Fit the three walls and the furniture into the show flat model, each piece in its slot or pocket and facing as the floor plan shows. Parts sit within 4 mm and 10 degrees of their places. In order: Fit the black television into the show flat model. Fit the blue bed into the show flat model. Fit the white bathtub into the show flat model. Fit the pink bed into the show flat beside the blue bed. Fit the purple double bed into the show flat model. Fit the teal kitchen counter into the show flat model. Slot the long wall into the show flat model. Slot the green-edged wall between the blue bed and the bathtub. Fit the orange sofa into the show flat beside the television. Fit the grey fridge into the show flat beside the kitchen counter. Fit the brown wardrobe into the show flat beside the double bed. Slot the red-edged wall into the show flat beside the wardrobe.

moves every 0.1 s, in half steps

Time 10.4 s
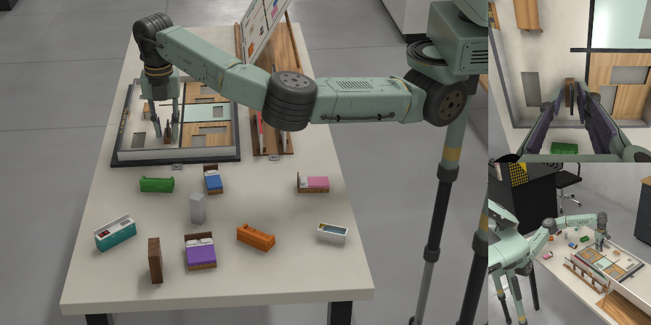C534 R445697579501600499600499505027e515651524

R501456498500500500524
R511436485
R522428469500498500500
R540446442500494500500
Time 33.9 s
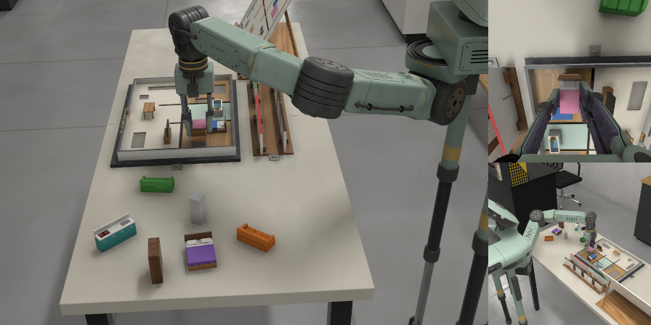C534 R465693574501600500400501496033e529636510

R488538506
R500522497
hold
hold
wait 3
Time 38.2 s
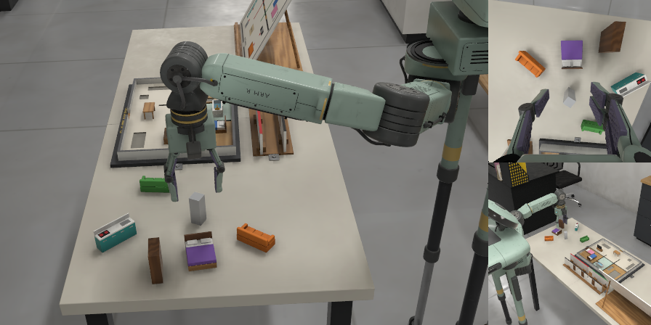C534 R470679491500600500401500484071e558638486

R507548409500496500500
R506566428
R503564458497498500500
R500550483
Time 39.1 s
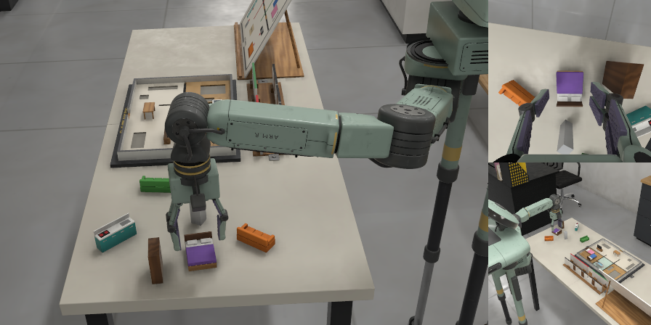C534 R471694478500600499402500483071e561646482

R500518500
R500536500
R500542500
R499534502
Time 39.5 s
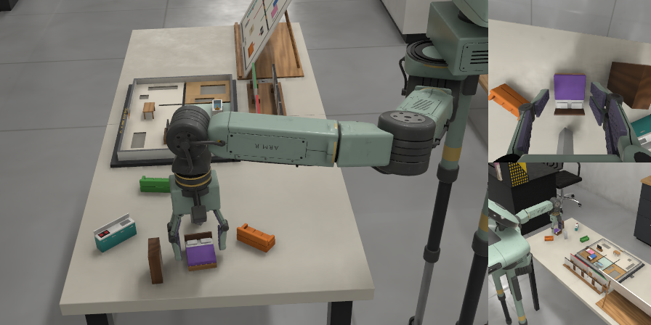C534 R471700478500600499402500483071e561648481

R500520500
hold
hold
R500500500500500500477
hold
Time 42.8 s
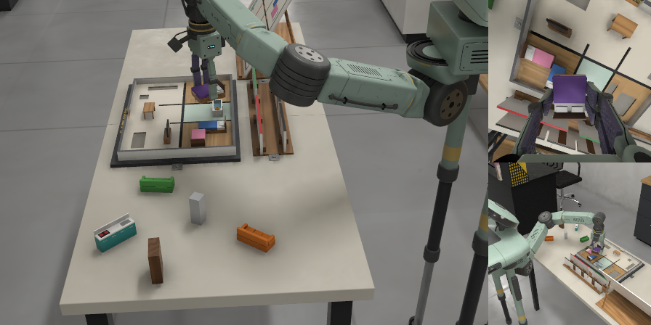C534 R470680600500600499459501591053e520637524

R498502625502536501500
R499504620502534501500
R499512618502530501500
R498528612502528501500
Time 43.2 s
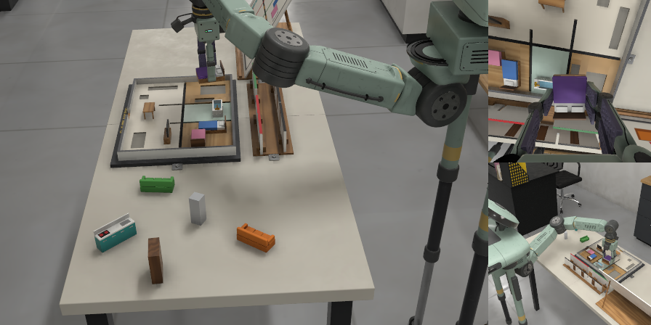C534 R470682627501600500483500599053e512638546

R498552598502526501500
R498570570500520503500
R498566540502510501500
R498548513
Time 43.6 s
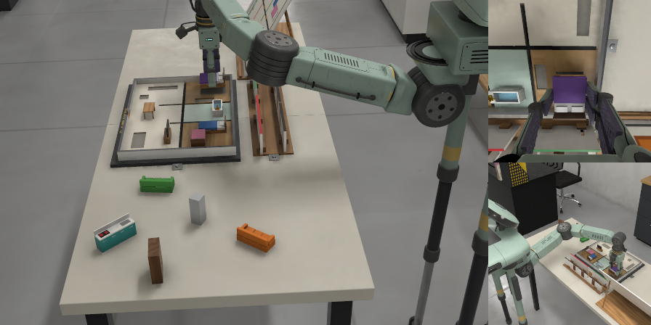C534 R470695641500600500495500600053e508645560

R498524499500500500500
hold
hold
R500500500
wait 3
R500502500
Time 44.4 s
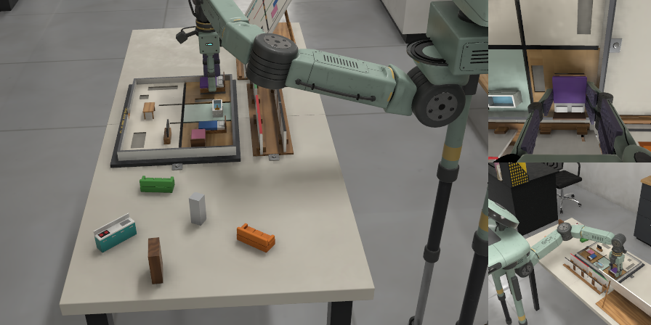C534 R470697640500600500495500600053e508646559

R500504500502500501500
R500506500
R500506500
R500508500
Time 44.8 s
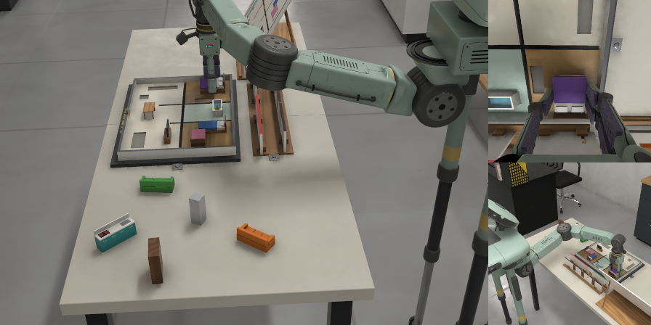C534 R470698640499600500495500600053e508647559

R500508500
hold
hold
hold
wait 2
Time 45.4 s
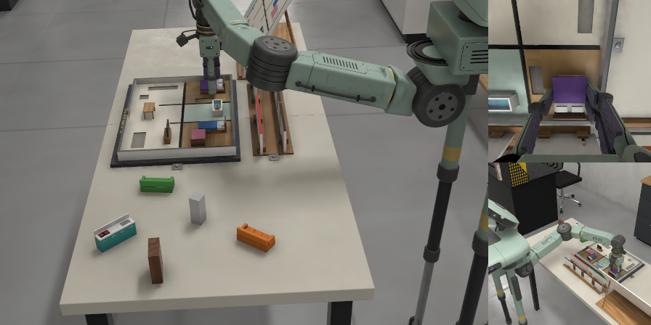C534 R470699640499600500495500600053e507647559

R500500500500500500513
hold
hold
hold
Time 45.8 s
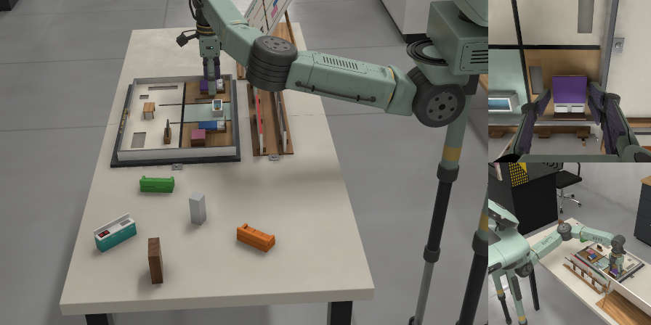C534 R470699640499600500495500600066e507647559

hold
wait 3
R500478500
R499458494
R491450461500504503500
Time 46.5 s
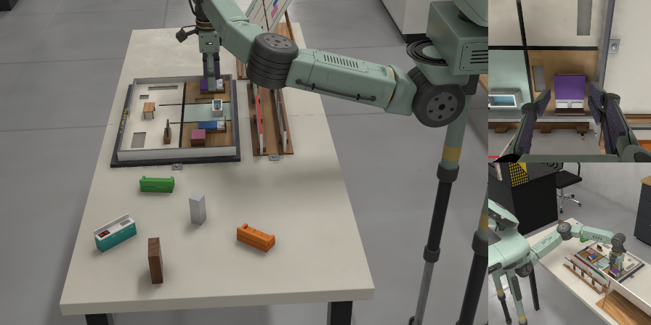C534 R469696640499600500495500600066e508645559

R480456426499508504500
R475472402500512507500
R471486390500516510500e518500404
R470498389499516512500
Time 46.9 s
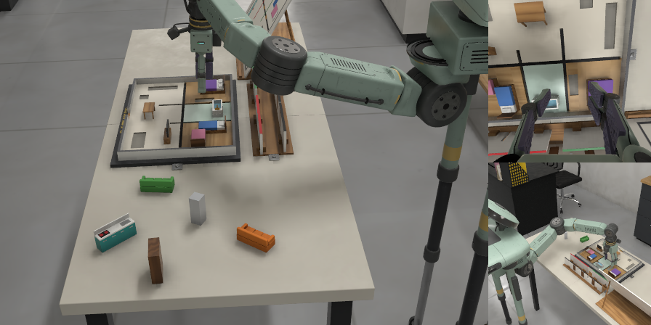C534 R465688623495600501503500600066e511642542

R468500388501516513500
R471500387501520513500
R471500387501520513500
R470500389502520514500
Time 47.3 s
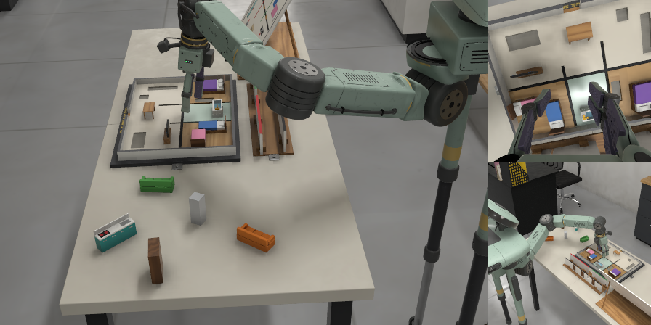C534 R458688595484599503519500598066e519644521

R470500389502522514500
R471500387503522512500
R471500387505522514500
R470500389507522515500
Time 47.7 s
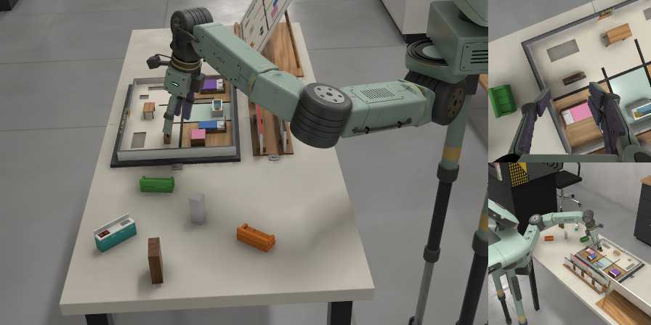C534 R452688574476597509533499594066e530649503

R469500386505522516500
R470500389507522515500
R470500389507522515500e542546456
R471500390506520512500
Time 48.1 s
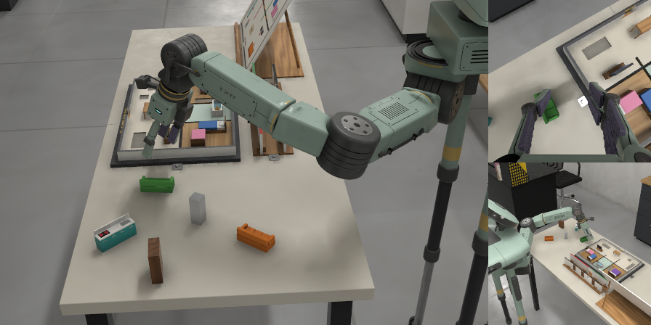C534 R444688546466592520550499586066e540658491

R471500387506520512500
R471500390508520513500
R470500389508520513500
R468500388507518510500
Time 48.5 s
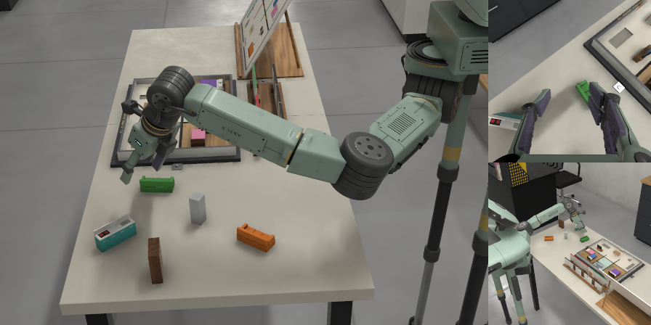C534 R438688521462587531563499578066e545665487

R471502390506516509500
R471504390506516509500
R472506398505514506533
R480510426504508505500
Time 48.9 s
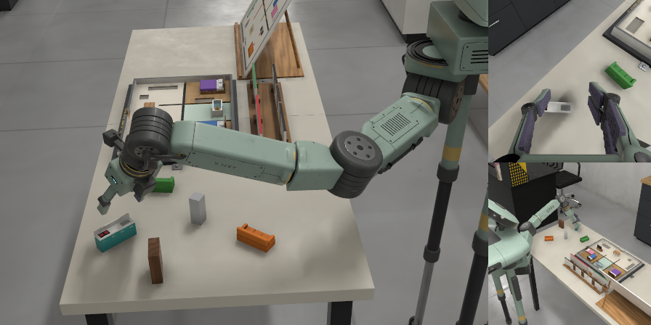C534 R432688499462583540571499570066e539665491

R487514456500504503500
R492510480499502502500
R496504495
hold
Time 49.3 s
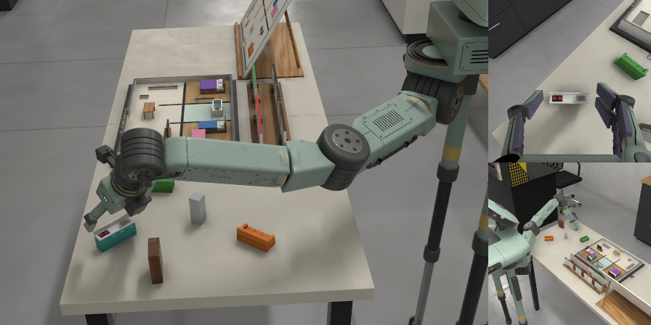C534 R430691491462582543574499567093e536664494

hold
hold
R500510500
R500524500
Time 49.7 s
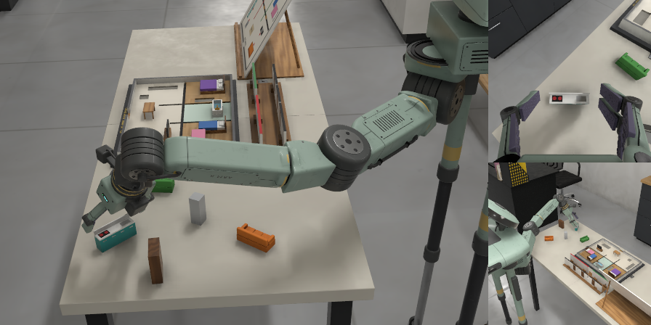C534 R430692491461582542574500568099e536664494

R498536499
R500542500
R500536500
R501524498
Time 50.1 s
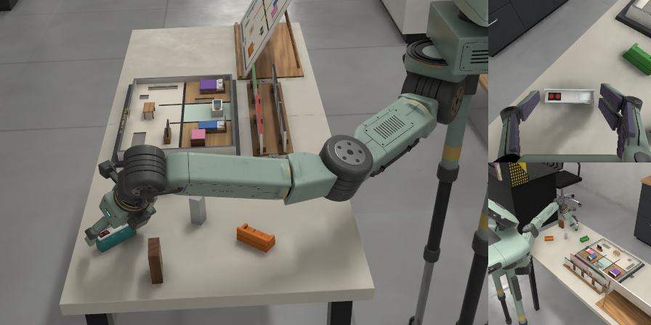C534 R430700490461582542574500568099e537669493

R500512500
hold
hold
R500500500499500502477
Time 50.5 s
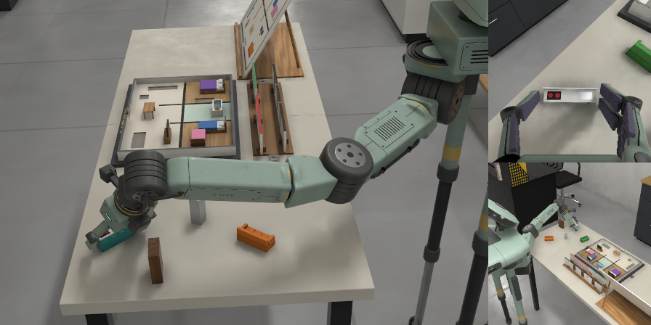C534 R430701490461582542574500568099e537670492

hold
hold
hold
hold
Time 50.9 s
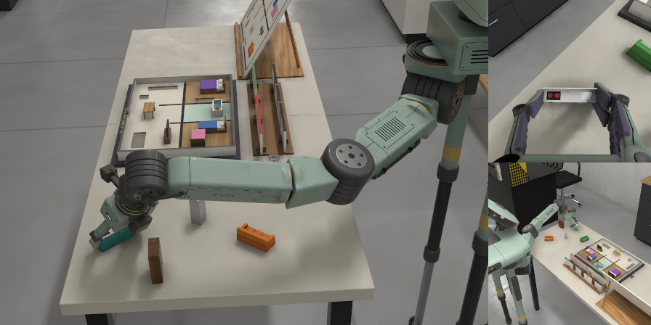C534 R430701491461582542574500568081e538670492

hold
hold
R500498500500500500495
hold
R500500500
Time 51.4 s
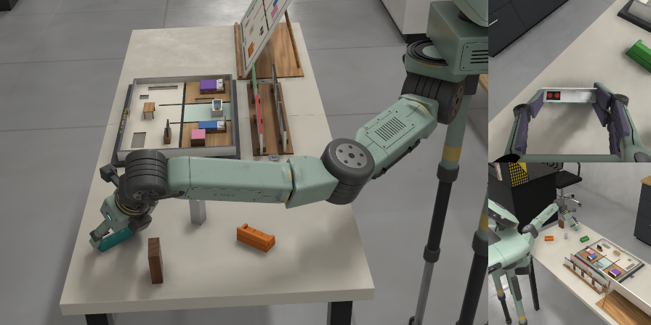C534 R430701490461582542574500568080e538670492

hold
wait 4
R500476503
R500450510
R501430536498504499500
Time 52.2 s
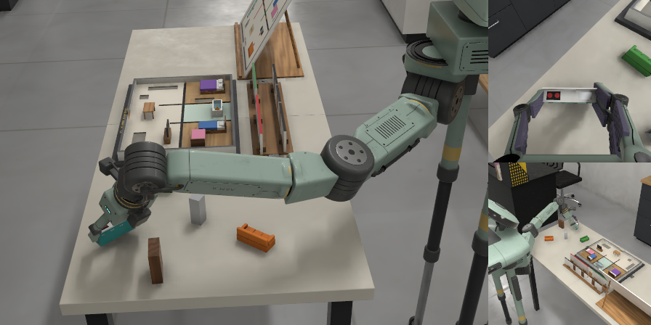C534 R430696491461582542574501568080e537668492

R503424564500508497500
R502438593501512498500
R503462611502514501500
R505484620502514501500
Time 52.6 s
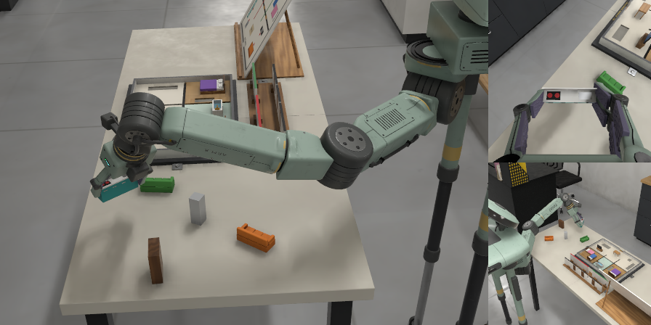C534 R430683510465582544579500562080e537663493

R506494621500514500500
R503498621501516498500
R502500623503518500500
R503502621502518501500
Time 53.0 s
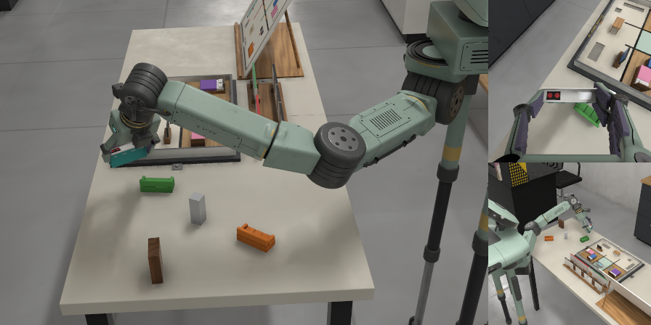C534 R431682537470582549585500552080e533664496

R506500621500518500500
R506500621500518500500
R505500620502518501500e459506542
R503500621503518500500
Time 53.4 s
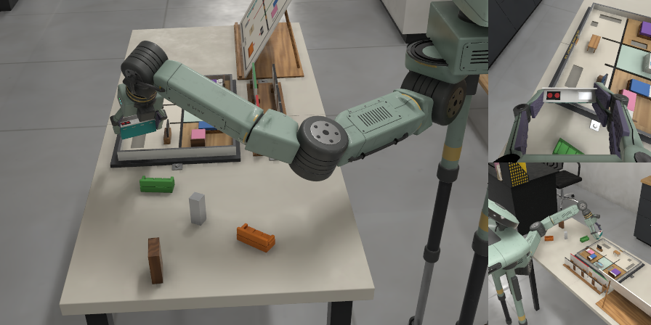C534 R432682564477582552592500540080e526665504

R503500618501518498500
R503498621500518500500
R505500622499518502500
R506500621502518501500
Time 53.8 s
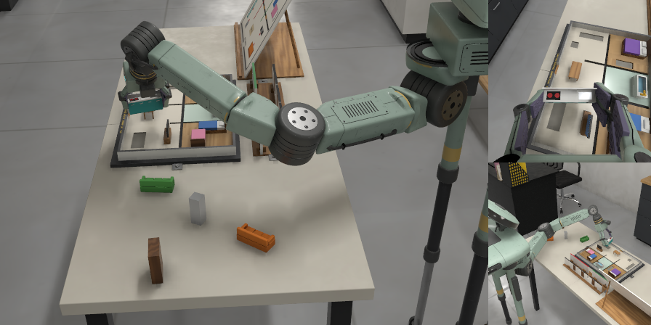C534 R433683591485582555596500527080e517664517

R503500621502518501500
R503500621502516501500
R505500620500514500500
R505506620500514500500
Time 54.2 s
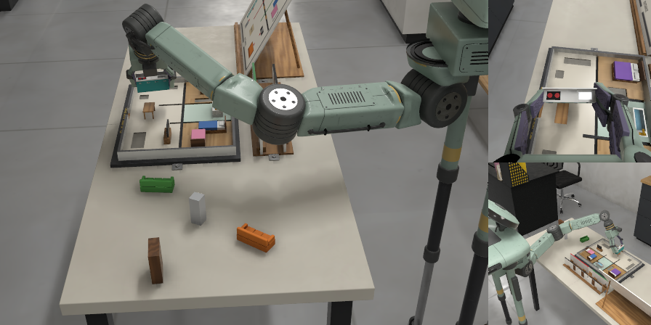C534 R434683617492582557599500514080e509662534

R505516620502512501500
R502536603502510501500
R503550584502508501500
R501552550502506501500
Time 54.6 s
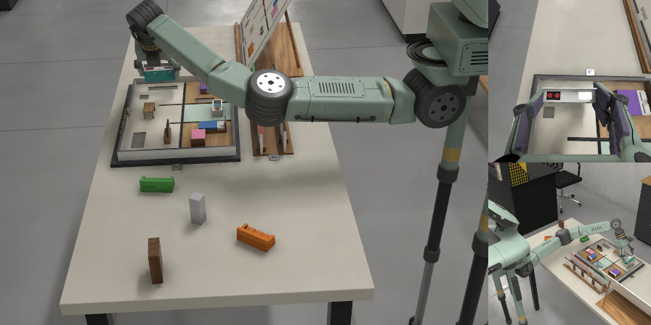C534 R435690641497582557600499506080e505664552

R500542517
R499524502500500500500
hold
hold
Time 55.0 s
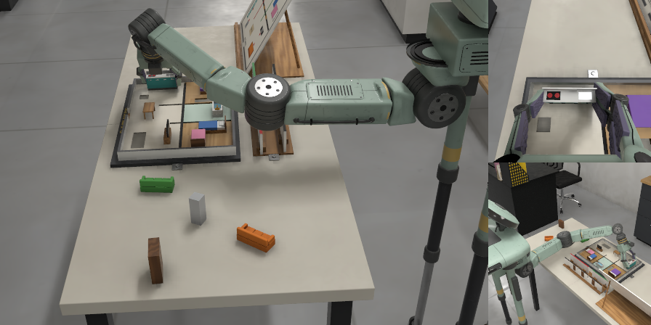C534 R435696643498582558600500504080e505667553

hold
hold
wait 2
R501502498
R503504500499498502500
